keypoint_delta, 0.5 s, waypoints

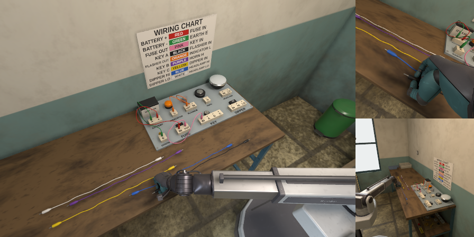R -114 847 280, -24 94 -24, -53 8 85, 0, tips 18 35 103, 19 58 102, 7 36 86, -9 31 79, -18 32 71. Base. Camera 841, -2 76 65, 100 3 0

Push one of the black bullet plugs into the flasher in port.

R500506500500500499500500499t500505499i501496500m500498496r500499495l502499495 B500500500
